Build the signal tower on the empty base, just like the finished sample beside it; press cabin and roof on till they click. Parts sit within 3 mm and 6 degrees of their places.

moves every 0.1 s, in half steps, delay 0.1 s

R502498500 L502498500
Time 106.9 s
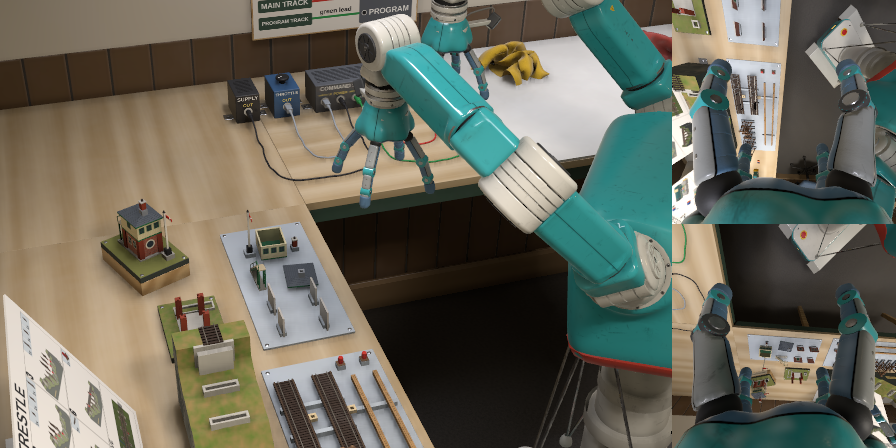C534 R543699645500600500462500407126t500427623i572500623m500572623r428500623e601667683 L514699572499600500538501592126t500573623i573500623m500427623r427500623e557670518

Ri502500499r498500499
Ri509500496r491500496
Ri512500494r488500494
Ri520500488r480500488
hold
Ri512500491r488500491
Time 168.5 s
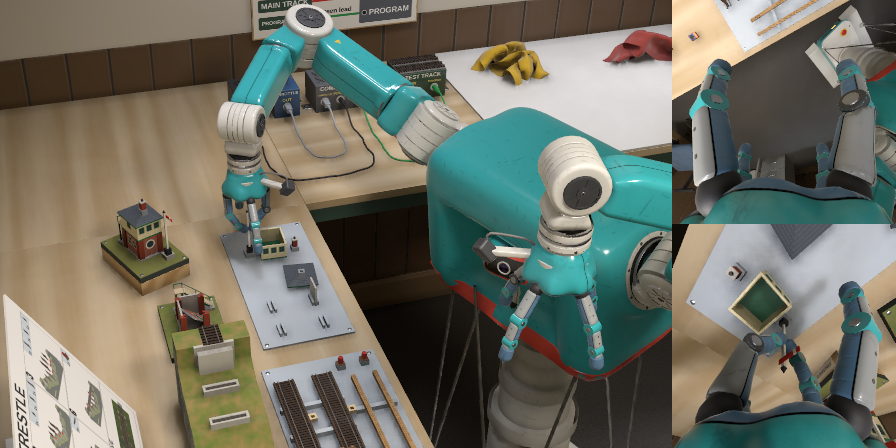C534 R458765634502600500405502469000t500494623i575500622m500507623r425500622e482700702 L562699485500600499439500579126t500573623i573500623m500427623r427500623e630670495

R500492500t500497500m500502500
R500482502t500496500m500504500
R502468502502498500500t500493500i507500497m500507500r493500497
R502450500502496498500i512500494m500506500r486500493
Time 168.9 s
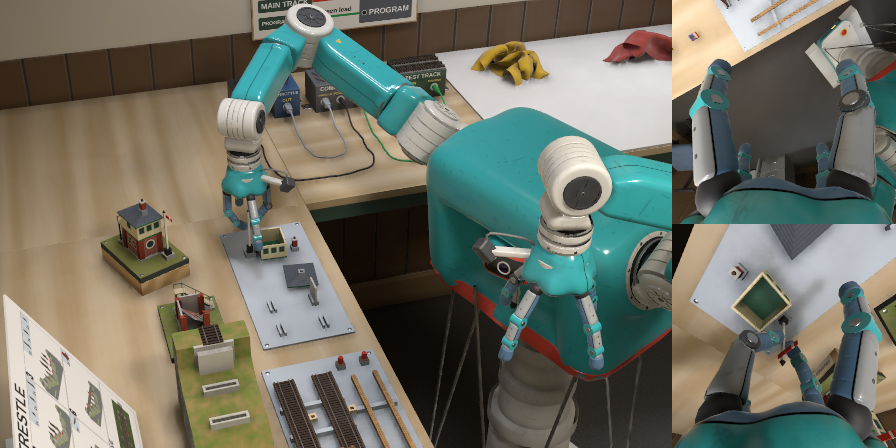C534 R458761635502600500405502469008t500489623i576500622m500511623r424500621e482700702 L562699485500600499439500579126t500573623i573500623m500427623r427500623e630670495

R500434496500494496500i512500494r488500493
R493420482502480494500i511500493r489500493e495470472
R488416461505464490500i509500493r492500494e483454441
R478442425509452485500i505500496r492500494
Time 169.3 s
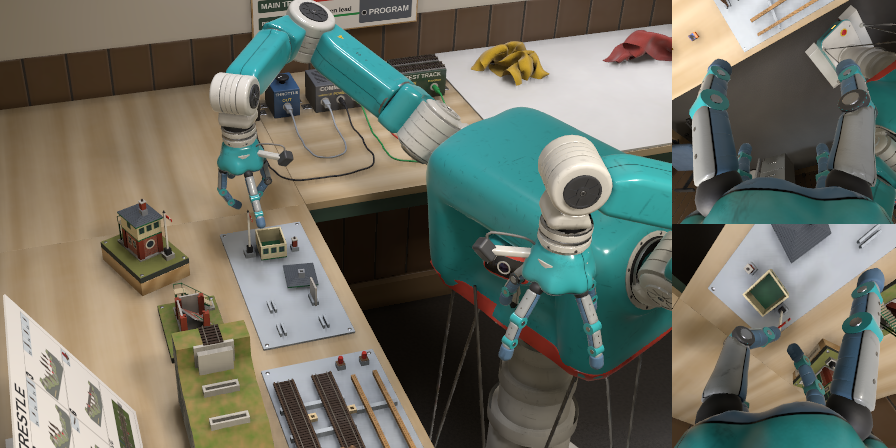C534 R456745630506600503411507455016t500485623i589500614m500515623r408500613e481694696 L562699485500600499439500579126t500573623i573500623m500427623r427500623e630670495

R469482399513444481500
R464504388517436481500
R466508386517432483500i503500497
R468510384519430487500i503500497
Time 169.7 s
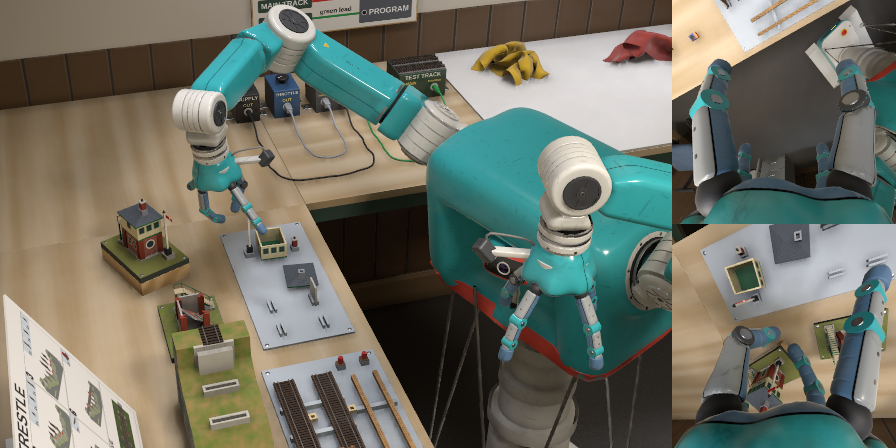C534 R449744608515597519442524422016t500485623i591500613m500515623r405500610e471689663 L562699485500600499439500579126t500573623i573500623m500427623r427500623e630670495

R468510386521430489500i505500495e497524324
R470510391520438493500i507500494r499500499e515530333
R473510399520444495500
R477524413518448497500i503500497
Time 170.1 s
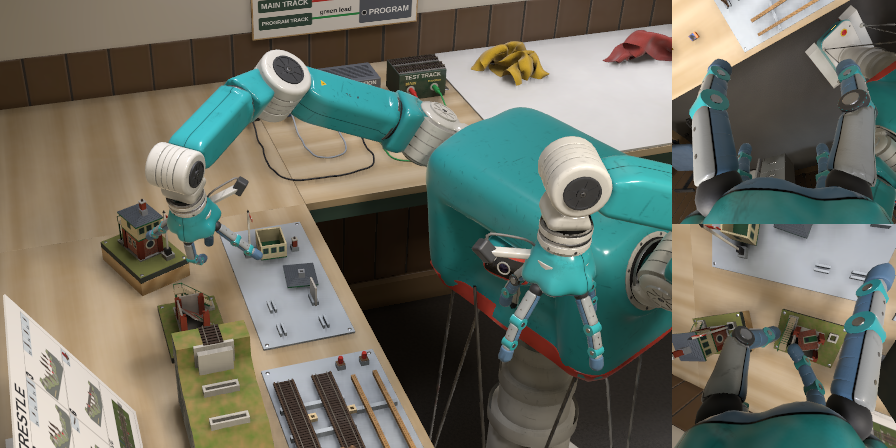C534 R442747584508591540485541410016t500485623i595500610m500515623r405500610e474697627 L562699485500600499439500579126t500573623i573500623m500427623r427500623e630670495

R482544431514456501500i501500499r498500498
R488556457510466503500
R495558480508474502500
R498546496506484502500
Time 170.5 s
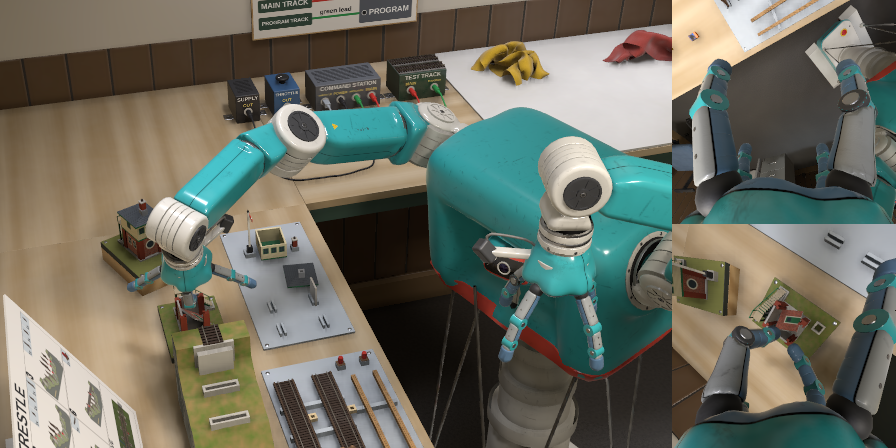C534 R439758574496587549509549413016t500485623i596500609m500515623r405500610e478709611 L562699485500600499439500579126t500573623i573500623m500427623r427500623e630670495

R500534500
R502518502
hold
hold
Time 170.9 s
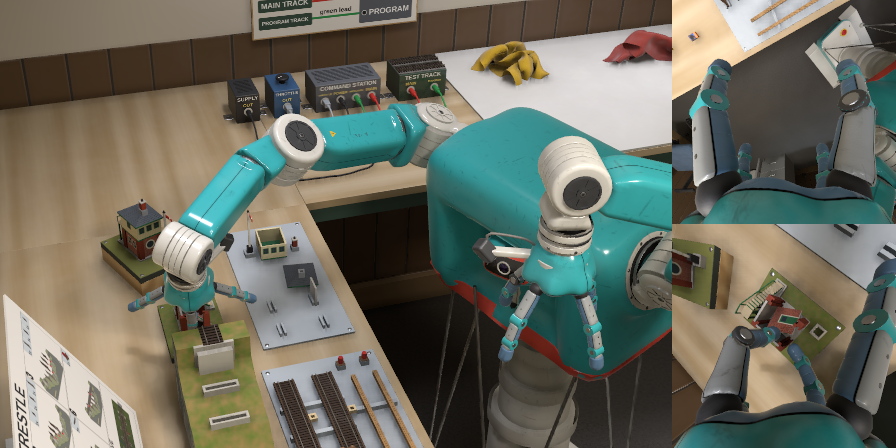C534 R439764574494587550511550414016t500485623i596500609m500515623r405500610e478711611 L562699485500600499439500579126t500573623i573500623m500427623r427500623e630670495

hold
hold
hold
R502498500500498500500
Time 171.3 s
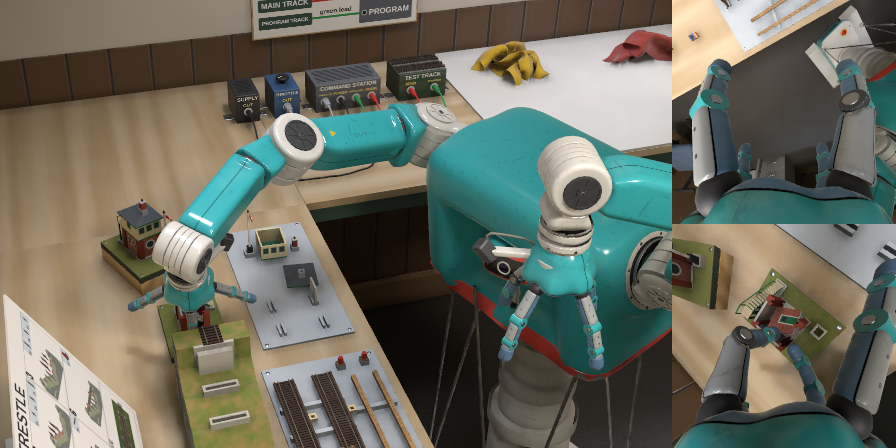C534 R439763574494587549511550414016t500485623i596500609m500515623r405500610e478710611 L562699485500600499439500579126t500573623i573500623m500427623r427500623e630670495

hold
R502498502500500500500
R500496502
hold
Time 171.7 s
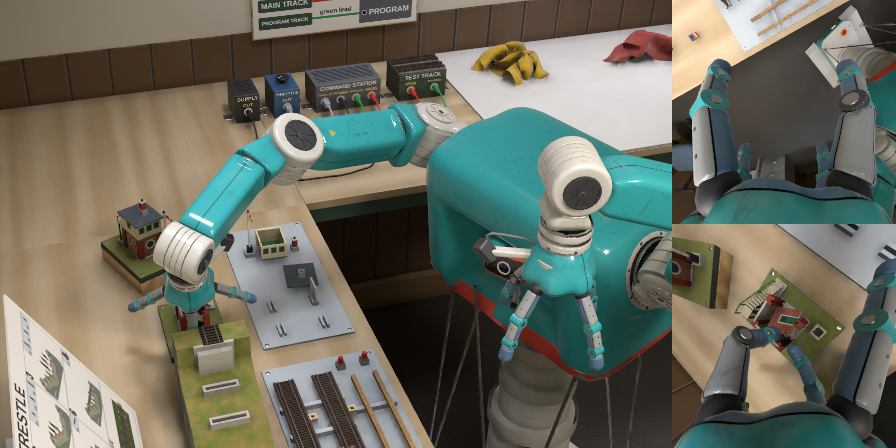C534 R439764574494587549512550414016t500485623i596500609m500515623r405500610e478711611 L562699485500600499439500579126t500573623i573500623m500427623r427500623e630670495

hold
hold
R502500502
R502506500
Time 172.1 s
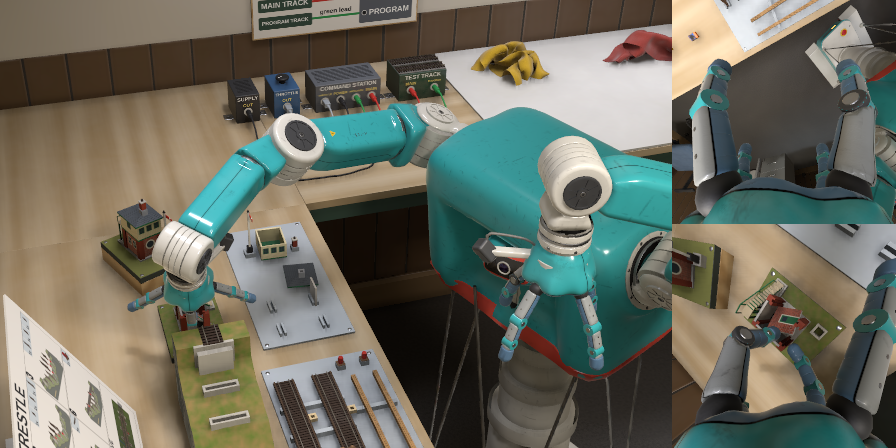C534 R439764574494587549512550414016t500485623i596500609m500515623r405500610e477711611 L562699485500600499439500579126t500573623i573500623m500427623r427500623e630670495

R500508500
R500510502
R502508502
R502508502
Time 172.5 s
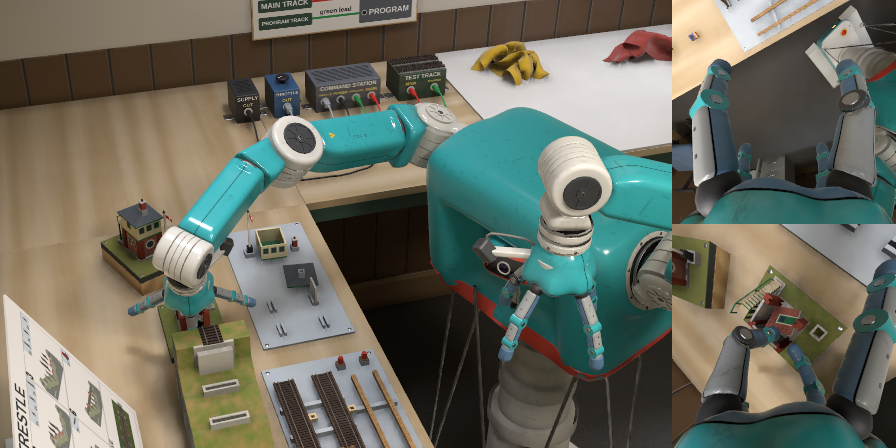C534 R439766574494587550512550414016t500485623i596500609m500515623r405500610e477712611 L562699485500600499439500579126t500573623i573500623m500427623r427500623e630670495

R500508502
R500508504
R500508504
R500506506
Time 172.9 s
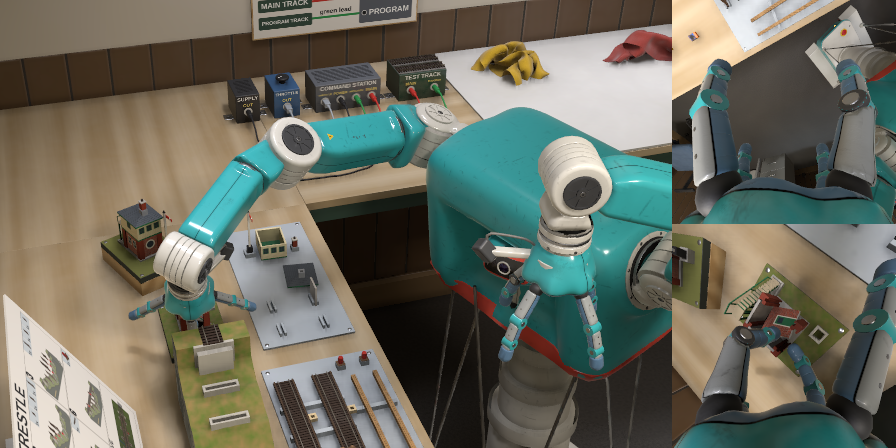C534 R439769574494587549512550414016t500485623i596500609m500515623r405500610e477713612 L562699485500600499439500579126t500573623i573500623m500427623r427500623e630670495

R500504508e498494508
R501504510e498490508
R501504510e497494510
R501502512
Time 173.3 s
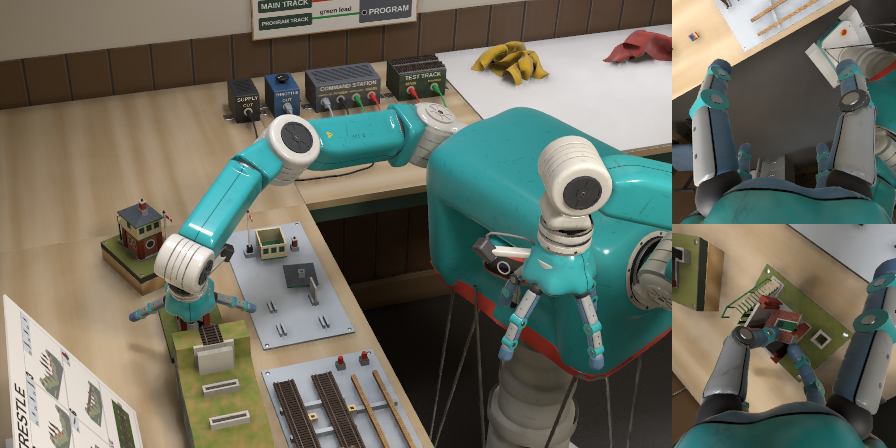C534 R439770576494587549512550414016t500485623i596500609m500515623r405500610e476712613 L562699485500600499439500579126t500573623i573500623m500427623r427500623e630670495

R499502512
R499500512
R503496510496514500500
R504492508492528500500
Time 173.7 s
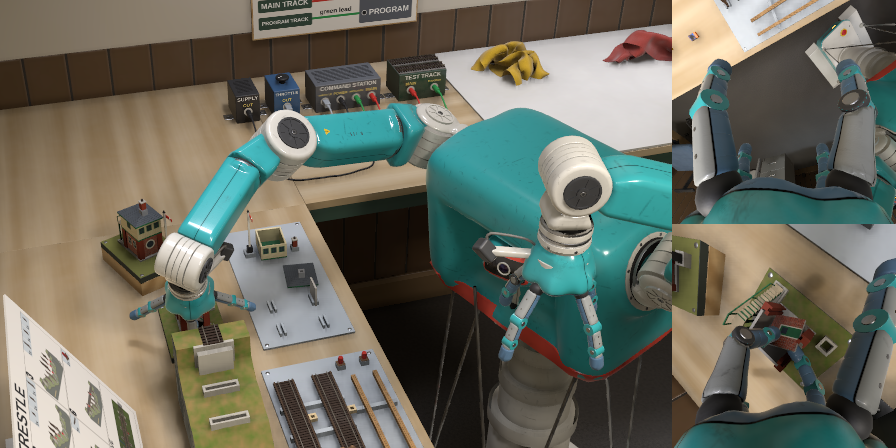C534 R439771578495587549508549413016t500485623i596500609m500515623r405500610e474711616 L562699485500600499439500579126t500573623i573500623m500427623r427500623e630670495

R506492508488532501500
R506492508484530501500
R506492508482528501500
R506494506480528503500
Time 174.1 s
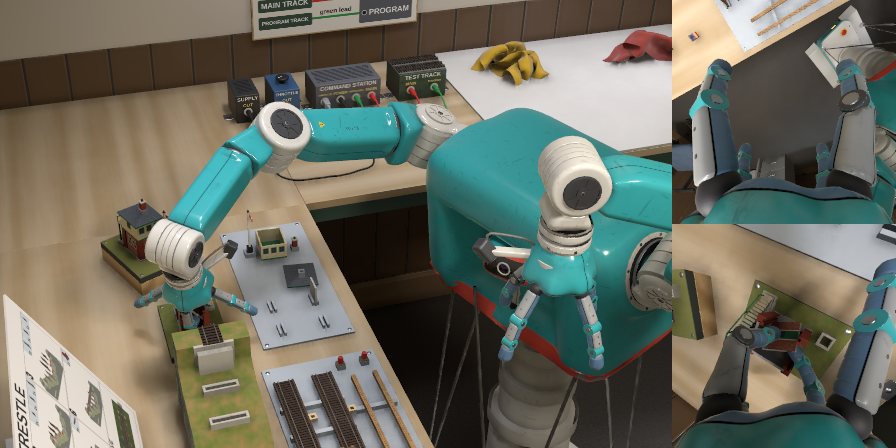C534 R440770580505592539488539409016t500485623i596500609m500515623r405500610e471709622 L562699485500600499439500579126t500573623i573500623m500427623r427500623e630670495

R506496506480528503500
R506496506482528505500
R504496506482528505500
R504496508482528507500e490480541
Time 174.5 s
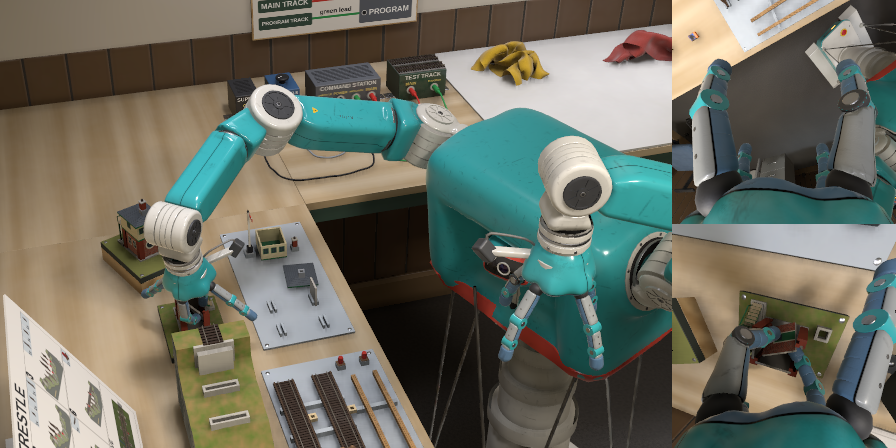C534 R441770580509597524467526409016t500485623i596500609m500515623r405500610e468706632 L562699485500600500439500579126t500573623i573500623m500427623r427500623e630670495

R502496508482528507500e494478544
R503496510484528509500
R500496508490528507500
R500494508496528502500
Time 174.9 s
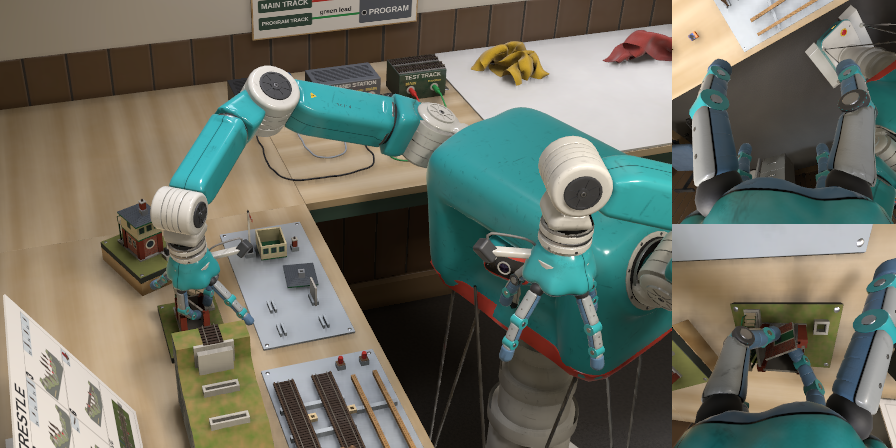C534 R442770581507599512448514416015t500485623i596500609m500514622r405500610e467702640 L562699485500600499439500579126t500573623i573500623m500427623r427500623e630670495

R504494506498528500500m500502501
R506494506500526500500
R504494506500518500500
R502494508
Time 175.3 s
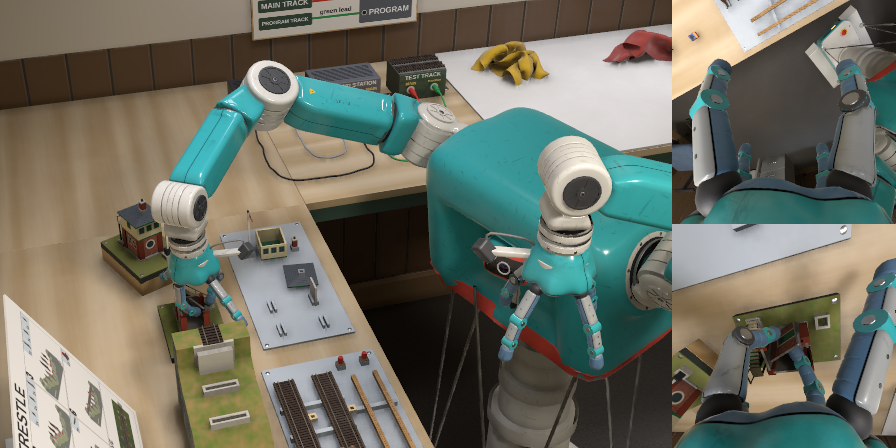C534 R442769582509599510434514426017t500485623i596500609m500515623r405500610e467702642 L562699485500600499439500579126t500573623i573500623m500427623r427500623e630670495

R498496508506502496500
R496496506512500491500
R498496502508500492500
hold
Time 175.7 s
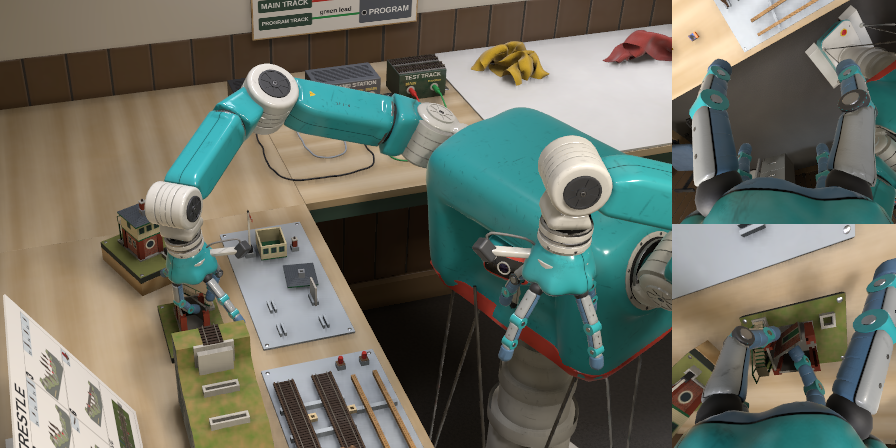C534 R442768583514598515434520428017t500485623i596500609m500515623r405500610e467703639 L562699485500600500439500579126t500573623i573500623m500427623r427500623e630670495

hold
hold
hold
hold
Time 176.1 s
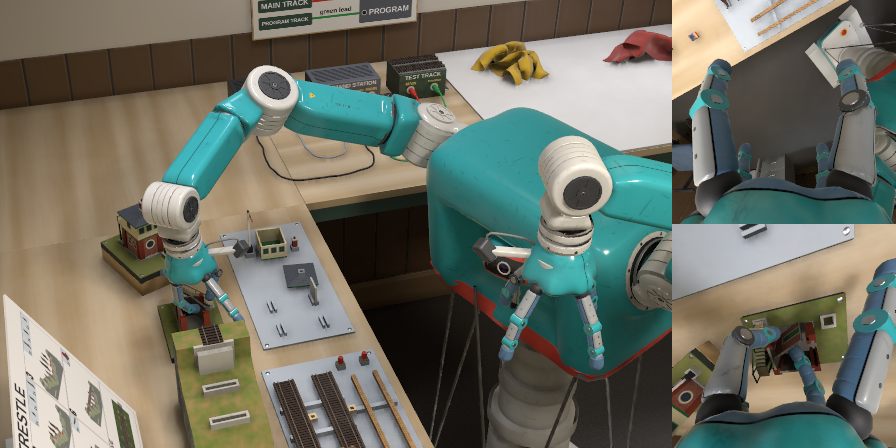C534 R442768583514598515434520428017t500485623i596500609m500515623r405500610e467703639 L562699485500600499439500579126t500573623i573500623m500427623r427500623e630670495

R502500500500502506500t500503500m500496500r499500499
R504504498499504510500t500504500m500495500
R502504496500504508500t500505500m500494499
R498504496502502506500t500505500m500494499
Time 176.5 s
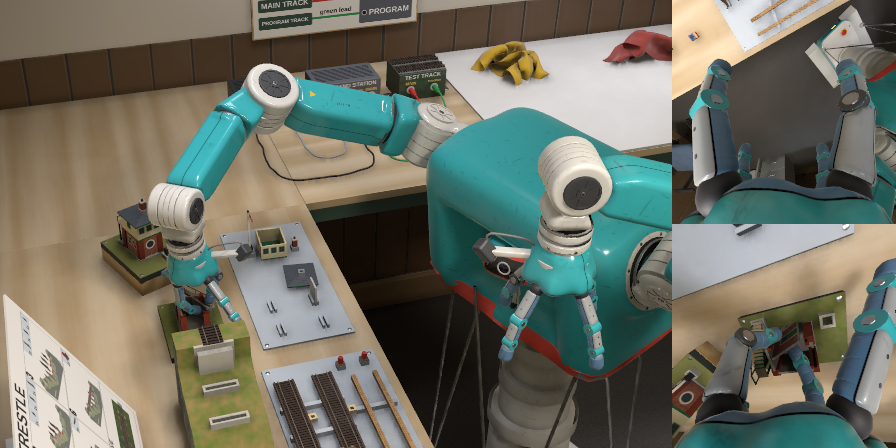C534 R442769583510599514431517429009t500489623i596500609m500511623r406500610e467702640 L562699485500600499439500579126t500573623i573500623m500427623r427500623e630670495

R498502496t500504500m500494500r498500498
R498500498t500505500
Rt500505500m500495500
Rt500501500m500498499
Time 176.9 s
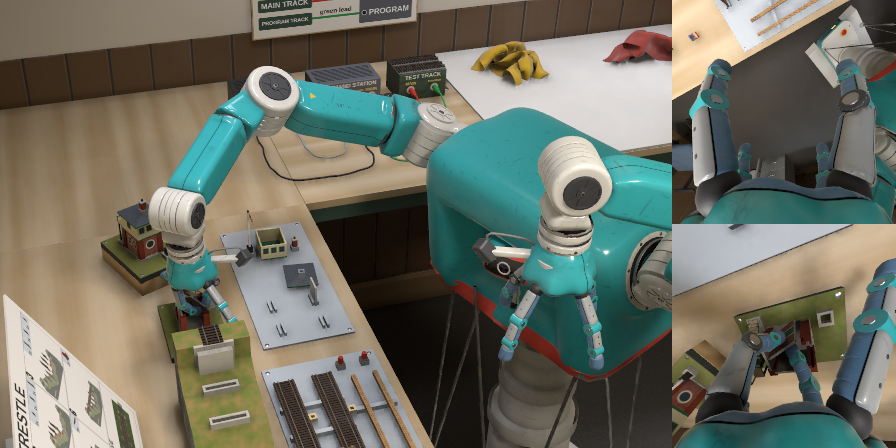C534 R441770582508598515431517430000t500494624i596500609m500507624r406500611e467703638 L562699485500600499439500579126t500573623i573500623m500427623r427500623e630670495

Rt500503497i498500502m500492495r499500499
Rt500504496i495500504m500491494r502500501
Rt500506497m500491495r503500503
Ri495500504m500492496r503500503
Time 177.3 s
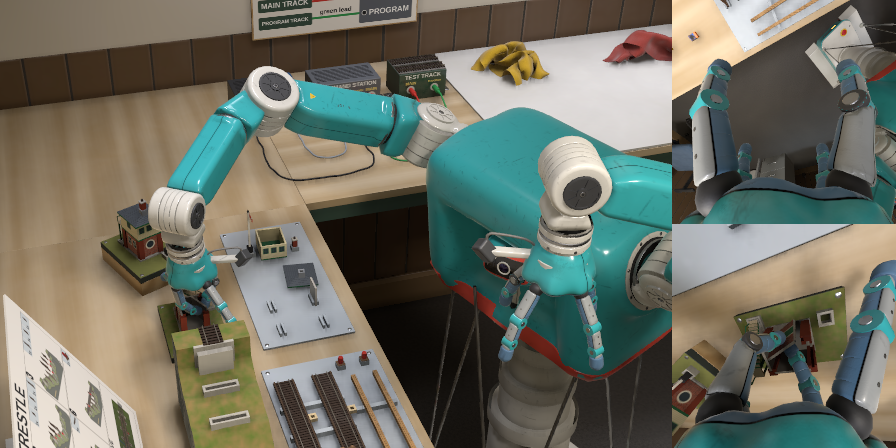C534 R441770582508598515431517430000t500493623i592500612m500506623r409500613e467703638 L562699485500600499439500579126t500573623i573500623m500427623r427500623e630670495

Ri495500504r502500502
Ri495500504
Ri495500504
R502494498
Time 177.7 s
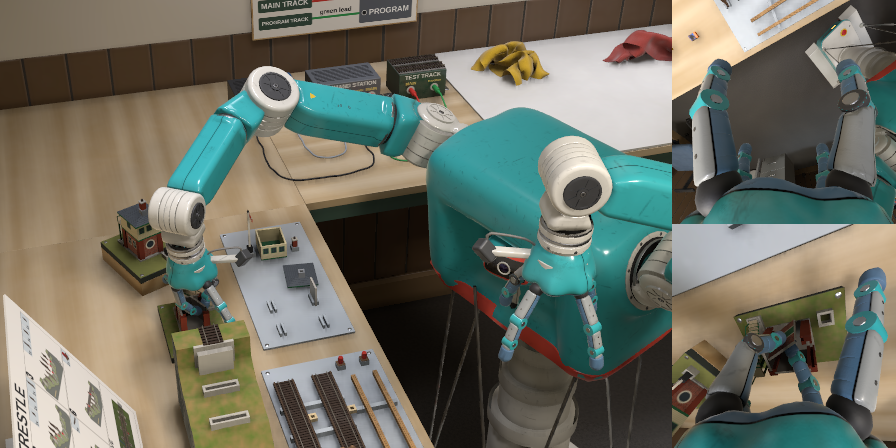C534 R441770582508598515431517430000t500494623i587500616m500506623r411500615e467703638 L562699485500600499439500579126t500573623i573500623m500427623r427500623e630670495

R502490496i499500500r501500501
R502482496
R500474498
R498464498e508482492
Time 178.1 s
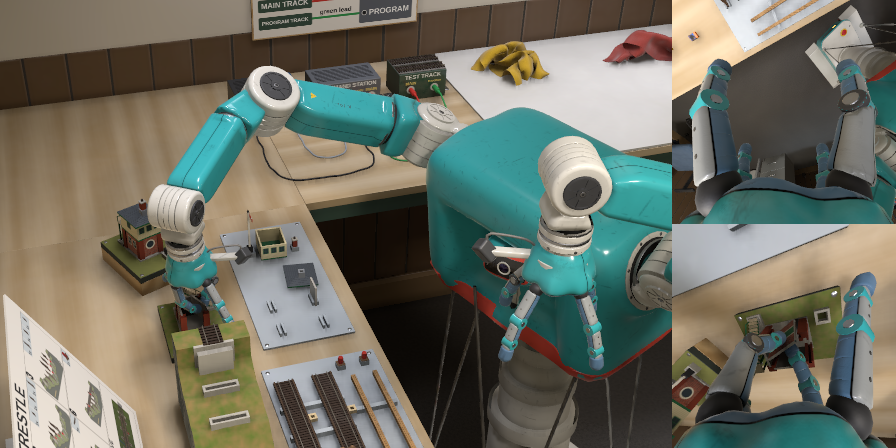C534 R441767581508598515431517430000t500494623i583500619m500506623r412500616e468702638 L562699485500600499439500579126t500573623i573500623m500427623r427500623e630670495

R496458498
R498456498
R500454500
R502440502500502502500
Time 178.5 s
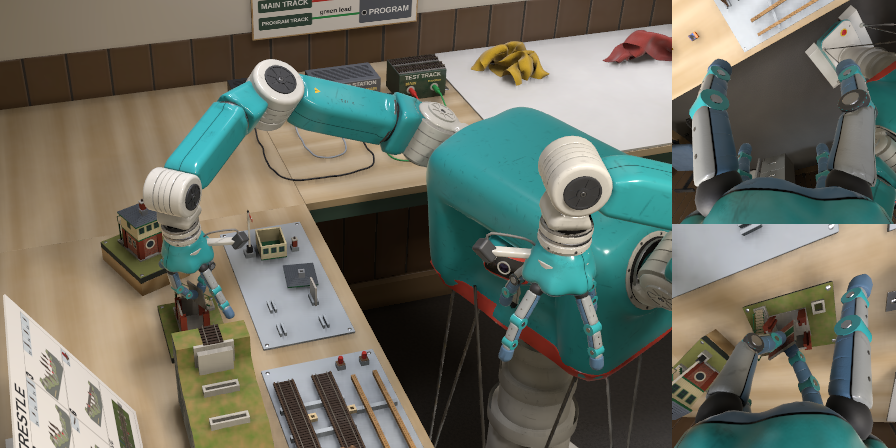C534 R440758581508599515431517430000t500494623i583500619m500506623r413500616e469698637 L562699485500600499439500579126t500573623i573500623m500427623r427500623e630670495

R502428508500504502500
R504422530498508502500
R505428556498512504500e509458558
R504458584498514504500e505466588
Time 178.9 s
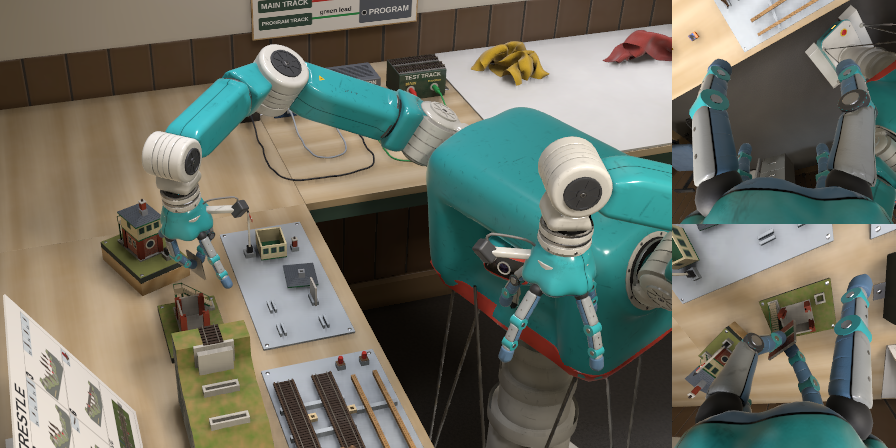C534 R441743587507599514427514434000t500494623i583500619m500506623r413500616e471691644 L562699485500600500439500579126t500573623i573500623m500427623r427500623e630670495

R507496598498516504500e502482606
R505522604496518504500e502496614
R505530604496518506500
R507532604498520506500
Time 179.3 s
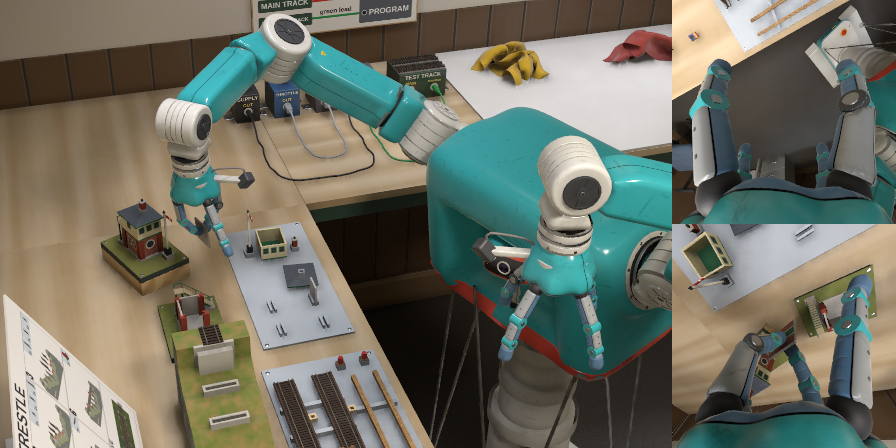C534 R442746608505599510418510443000t500494623i583500619m500506623r413500616e472689668 L562699485500600500439500579126t500573623i573500623m500427623r427500623e630670495

R507532602498520506500
R507532602498518506500
R507532604498518506500
R505532604498518506500
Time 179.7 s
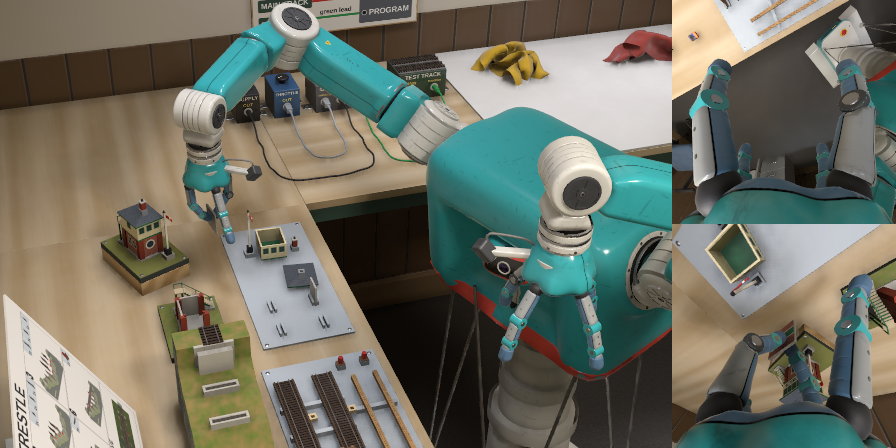C534 R443754630501600508411505455000t500494623i583500619m500506623r413500616e476695690 L562699485500600500439500579126t500573623i573500623m500427623r427500623e630670495

R505534602498518504500
R507536598498516504500
R507536590500512504500
R506540568500510504500
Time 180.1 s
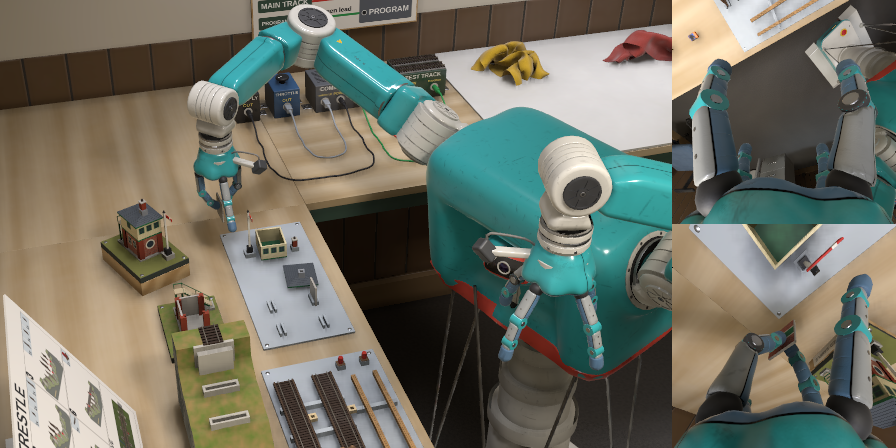C534 R444762651499600507406501466000t500494623i583500619m500506623r413500616e485703707 L562699485500600499439500579126t500573623i573500623m500427623r427500623e630670495

R503544548
R501536526500504502500
R503526512
R502514504
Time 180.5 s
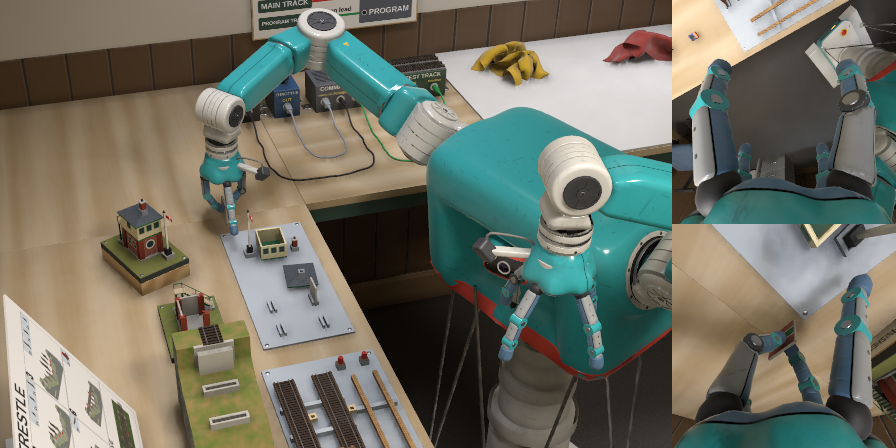C534 R444770658497600507405500469000t500494623i583500619m500506623r413500616e488706712 L562699485500600499439500579126t500573623i573500623m500427623r427500623e630670495

hold
hold
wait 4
R500504500
R498512498
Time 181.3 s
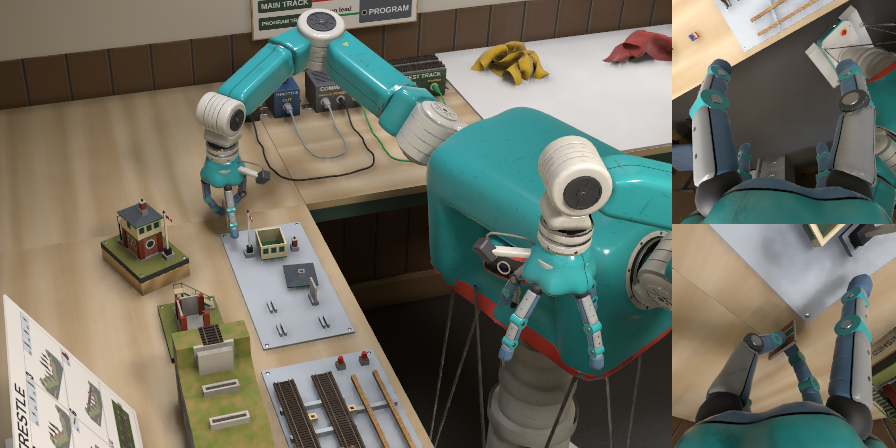C534 R444772658497600507405500469000t500494623i583500619m500506623r413500616e488706712 L562699485500600499439500579126t500573623i573500623m500427623r427500623e630670495

R500512496
R502508496
R504504496
R504500494
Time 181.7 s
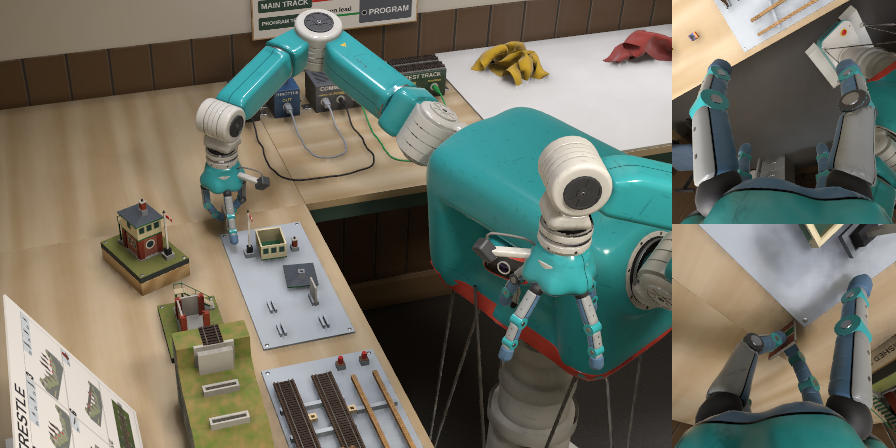C534 R444774657497600507405500469000t500494623i583500619m500506623r413500616e487706711 L562699485500600499439500579126t500573623i573500623m500427623r427500623e630670495

R504496492
R503496490
R505496490
R505496488498498498500t500506496i505500497m500493496
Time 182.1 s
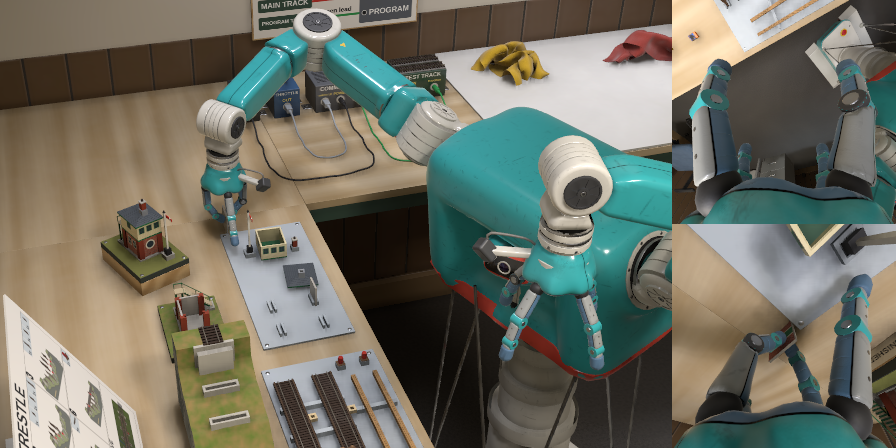C534 R444773655497600507405500469000t500494623i583500619m500506623r413500616e486706710 L562699485500600499439500579126t500573623i573500623m500427623r427500623e630670495

R505496488
R503498490500500500500
R503498490
R503498490
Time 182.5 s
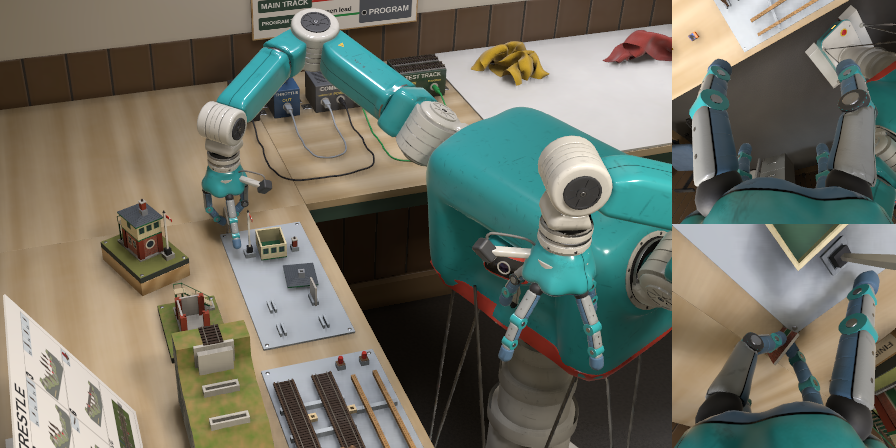C534 R445773652498600507405500469000t500494622i586500617m500507623r413500616e485705708 L562699485500600499439500579126t500573623i573500623m500427623r427500623e630670495

R505498490
R505498490
R503500488
R503502490
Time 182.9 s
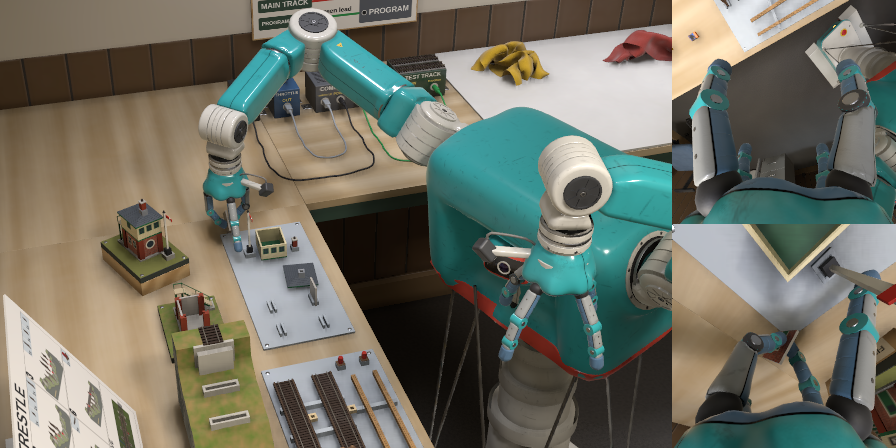C534 R446774650498600507405500469000t500495622i587500616m500507623r413500616e484704707 L562699485500600499439500579126t500573623i573500623m500427623r427500623e630670495

R503502490
R506502492
R506504492
R504504492e495492490
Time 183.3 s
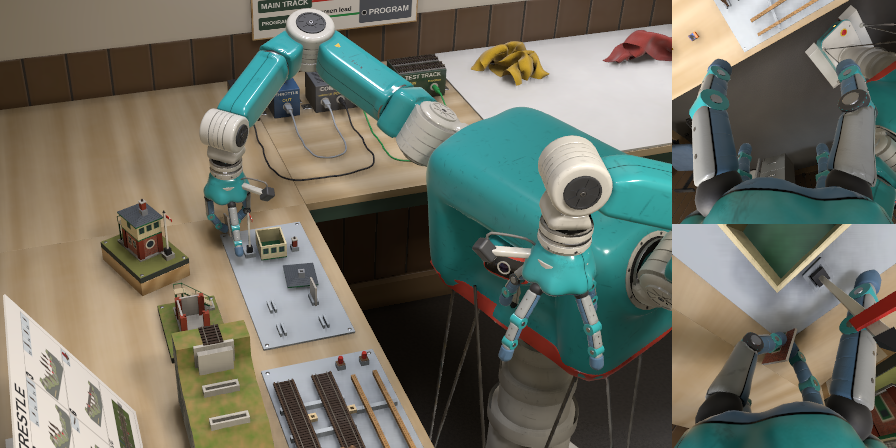C534 R447775648498600507405500469000t500495622i587500616m500507623r413500616e483704706 L562699485500600499439500579126t500573623i573500623m500427623r427500623e630670495

R504504492t500504498m500492496
R504504494
R504504498
hold
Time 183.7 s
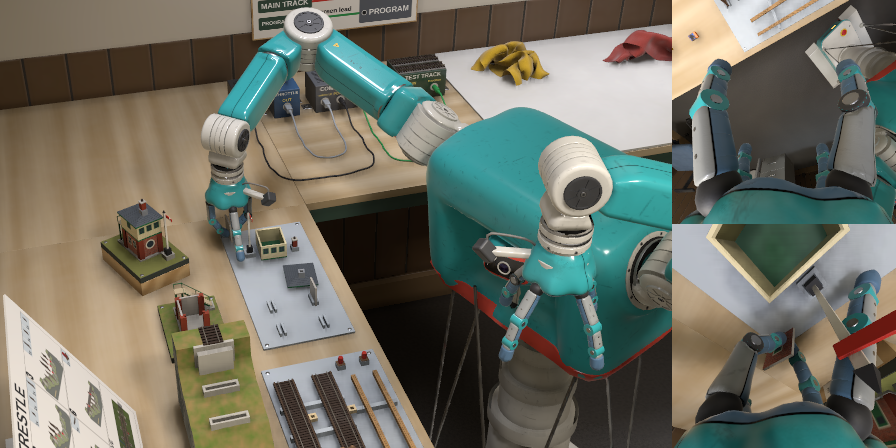C534 R447776646498600507405500469000t500494622i587500616m500507623r413500616e482703704 L562699485500600499439500579126t500573623i573500623m500427623r427500623e630670495

R500498500
hold
hold
hold
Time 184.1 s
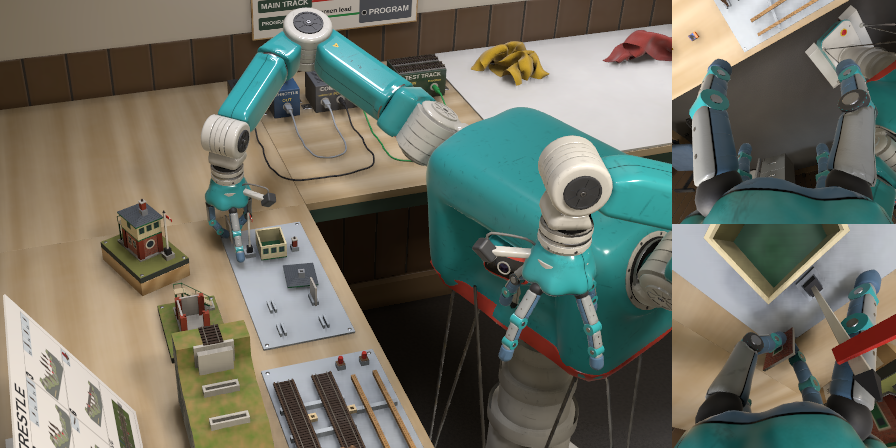C534 R447776646498600507405500469000t500494623i587500616m500507623r413500616e482703704 L562699485500600499439500579126t500573623i573500623m500427623r427500623e630670495

hold
R500478500t500508496m500487493
R500454496t500509495i499500500m500484491r501500501
R501432476500500502500t500510494m500484490r502500501
R499422450i499500501
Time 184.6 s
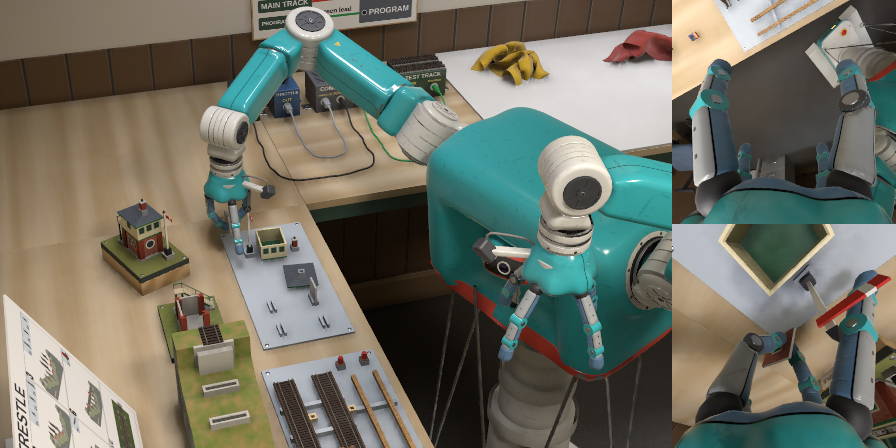C534 R447770645498600507405500469000t500495623i585500617m500506623r413500616e483703704 L562699485500600499439500579126t500573623i573500623m500427623r427500623e630670495

R496436416502500502500r502500501
R494460390502500502500r504500502e461452402
R494482378502500502500r505500503e460458386
R493492374502500504500e466470380
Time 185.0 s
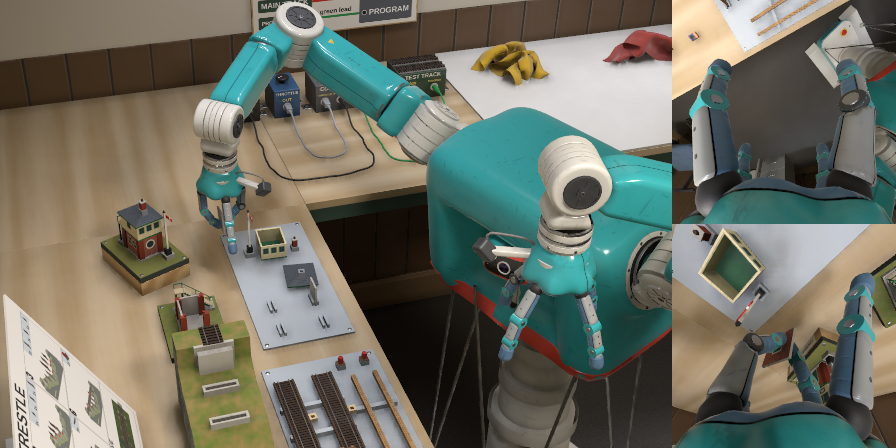C534 R446759623496600508405499469000t500495622i584500618m500506623r418500619e475693685 L562699485500600499439500579126t500573623i573500623m500427623r427500623e630670495

R493500374r504500502e472480377
R494498376500500504500
R494496386
R497500398500500502500r502500501
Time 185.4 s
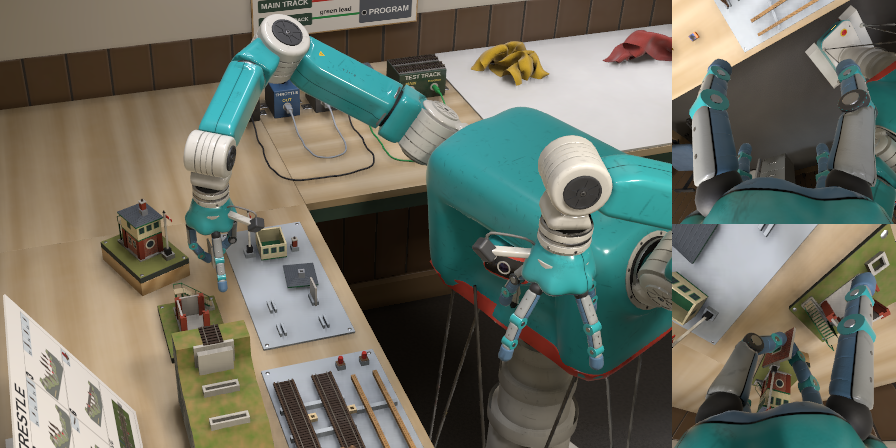C534 R444759596494599510405497469000t500495622i584500618m500506623r422500621e470690658 L562699485500600499439500579126t500573623i573500623m500427623r427500623e630670495

R498500416
R497502434
R498510458
R501514478
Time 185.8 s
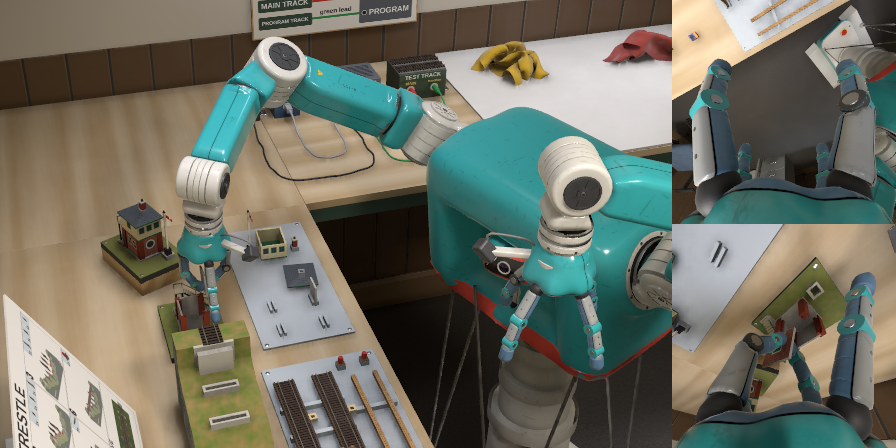C534 R444760581494599510405497469000t500495622i584500618m500506623r423500621e470693644 L562699485500600499439500579126t500573623i573500623m500427623r427500623e630670495

R500508494
R500502500500500502500
hold
hold
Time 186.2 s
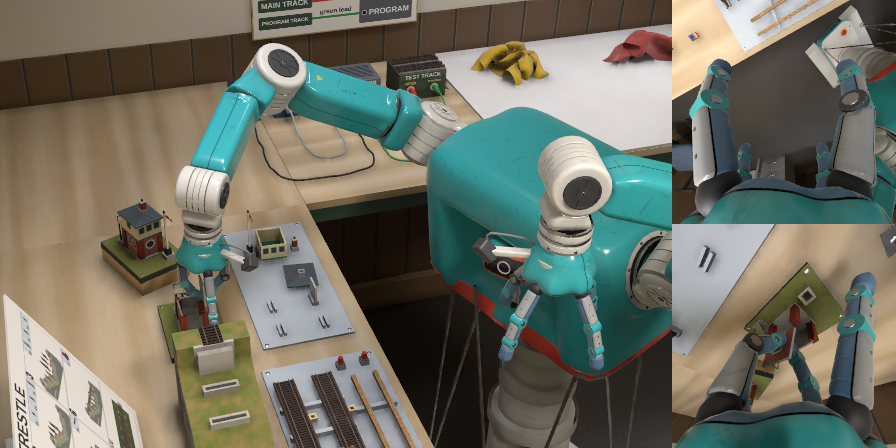C534 R444762580493599510405497469000t500495622i584500618m500506623r423500621e470694642 L562699485500600499439500579126t500573623i573500623m500427623r427500623e630670495

hold
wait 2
R502498500510500503500e509494478
R502500500520500507500
R502502498524498509500
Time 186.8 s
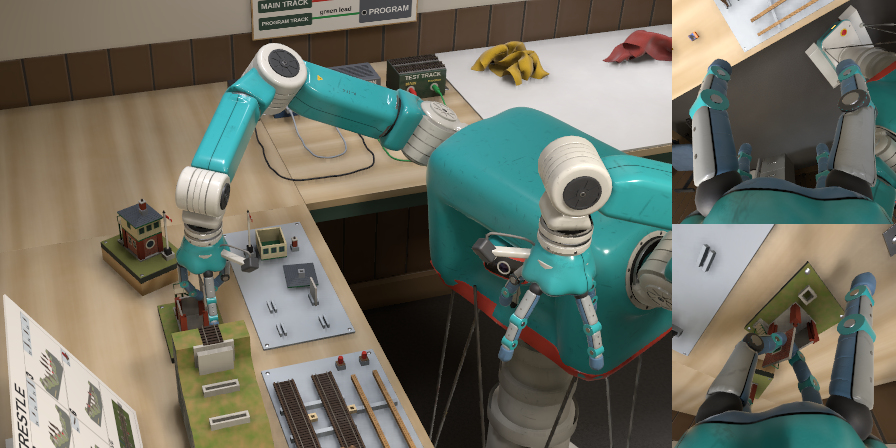C534 R443762580492599515405497469000t500495622i584500618m500506623r423500621e471693638 L562699485500600499439500579126t500573623i573500623m500427623r427500623e630670495

R500502500522498509500
hold
R502500500504500502500
hold
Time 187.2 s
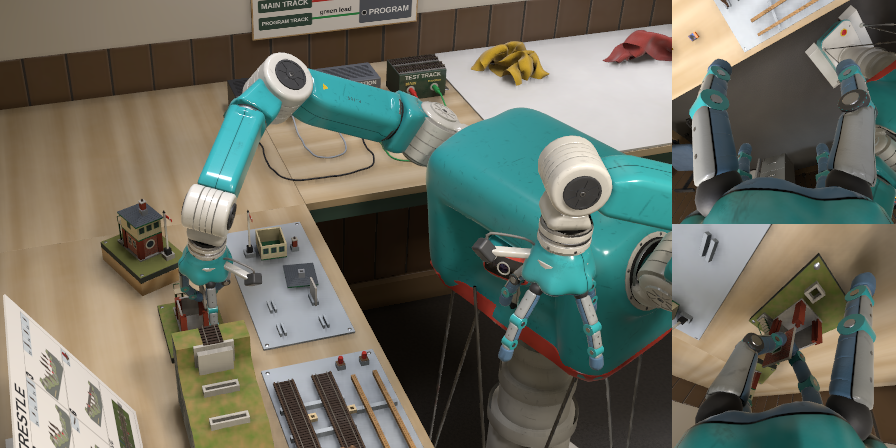C534 R443763580487595527406496467000t500495622i584500618m500506623r423500621e473694633 L562699485500600499439500579126t500573623i573500623m500427623r427500623e630670495

hold
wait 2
R502496502
hold
hold
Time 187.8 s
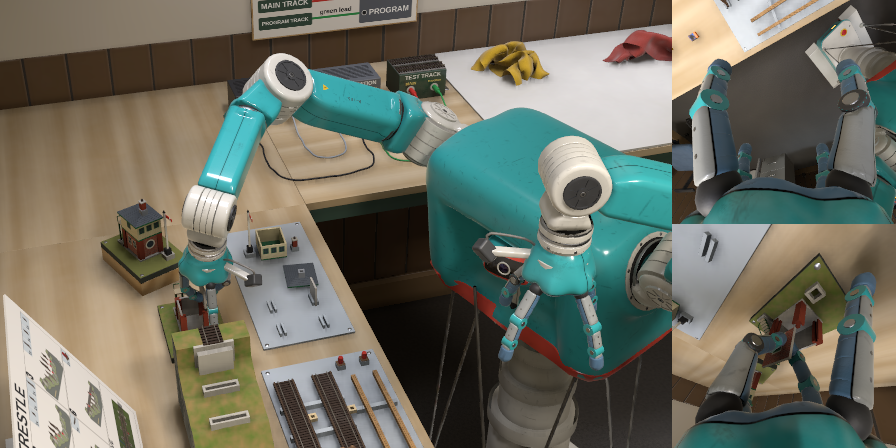C534 R443763580487595527406496467000t500495622i584500618m500506623r423500621e473694633 L562699485500600499439500579126t500573623i573500623m500427623r427500623e630670495

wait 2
R502498500
R502500500500500502500
R502502500
hold
R502502502
